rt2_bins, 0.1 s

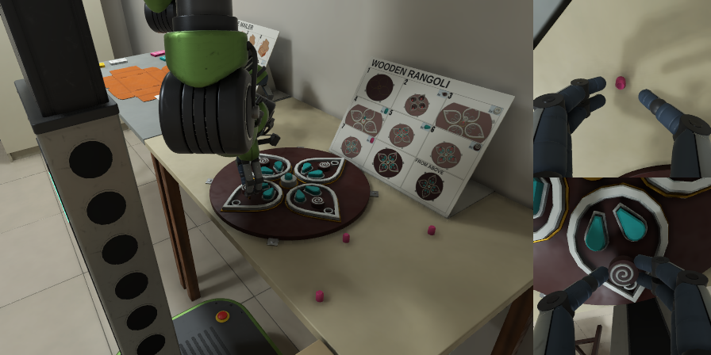R 222 2 55, 0 0 -100, -19 -98 0, 29, tips 0 -23 145, 12 22 146, -12 23 146. L 517 426 50, -1 0 -100, 70 -72 -1, 38, tips 0 28 146, 12 -27 147, -12 -27 147. Base. Camera -180 -726 598, 45 72 -53, 83 -56 -5

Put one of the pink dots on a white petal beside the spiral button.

0 128 128 128 128 128 128 227 128 128 128 128 128 128 128 128 128 128 128 128 128 128 128 178 128 128 128 128 128 128 128 128 128 128 128 128
